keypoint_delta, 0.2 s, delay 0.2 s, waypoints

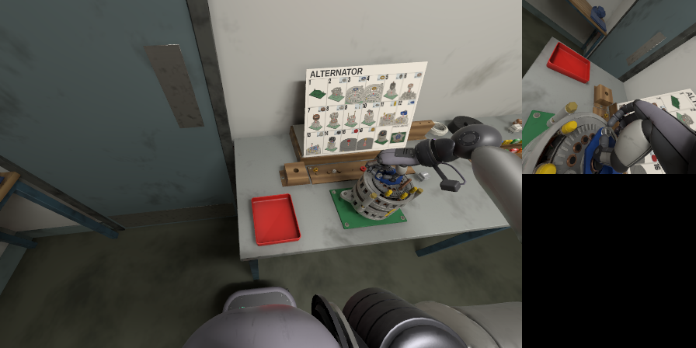R 336 446 311, 0 100 0, -86 0 51, 9, tips 14 25 90, 15 55 91, 5 36 62, -8 34 55. Base. Head -6 54. Camera 613, 0 81 58, 100 0 0

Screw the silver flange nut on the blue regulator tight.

R500501500495500506504500495t501504500i501495500m500500500r500500499 B500499500 E505497
